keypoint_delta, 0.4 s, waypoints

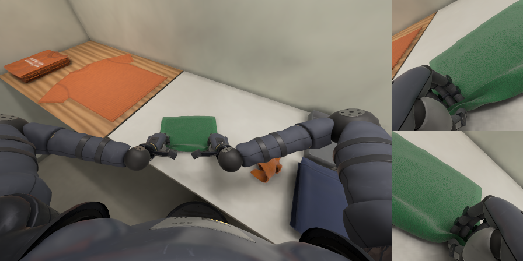R 66 547 292, -12 98 15, 2 -15 99, 9, tips 16 41 121, 21 62 124, 4 68 124, -12 66 121, -27 68 109. L -138 548 295, 12 98 15, -2 15 -99, 9, tips 16 -42 120, 21 -64 124, 4 -67 123, -12 -66 121, -27 -69 110. Base. Head 6 54. Camera 564, 0 81 58, 100 0 0

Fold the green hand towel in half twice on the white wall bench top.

R500503500500498520500499501t502522489i499486495m500492499r500497500l500497500 L499504500500497518500498501t502479490i499514496m500507499r500503501l500503500 B500500500
